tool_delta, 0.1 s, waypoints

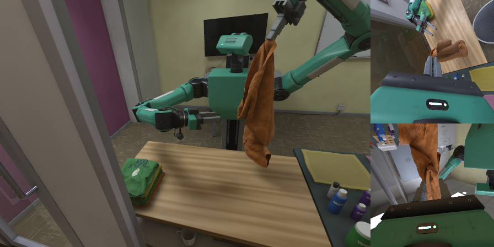R 100 325 640, 97 10 21, -21 -1 98, 34. L 295 47 668, -53 83 -17, 70 54 46, 2. Base. Camera 1458, -3 48 88, 100 7 0

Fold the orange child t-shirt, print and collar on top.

R500493532500501499500 L500500499500500500498 B500501500
